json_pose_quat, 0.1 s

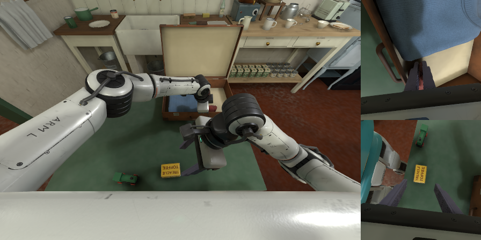R 268 -15 146, -3 38 -93, 100 8 0, 80. L 582 -143 28, 29 -26 -92, 95 -5 31, 10. Base. Head 0 55. Camera 142 0 560, 57 0 -82, 0 -100 0
{"right": {"position": [0.268, -0.015, 0.146], "rotation": [0.143, -0.665, -0.722, -0.130], "gripper": 0.080}, "left": {"position": [0.582, -0.143, 0.028], "rotation": [0.200, 0.724, 0.660, 0.019], "gripper": 0.010}, "base": [0.000, 0.000, 0.000], "head": [0.000, 0.960]}

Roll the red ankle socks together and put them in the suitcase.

{"left": {"position": [0.583, -0.143, 0.028], "rotation": [0.200, 0.721, 0.663, 0.020], "gripper": 0.025}}
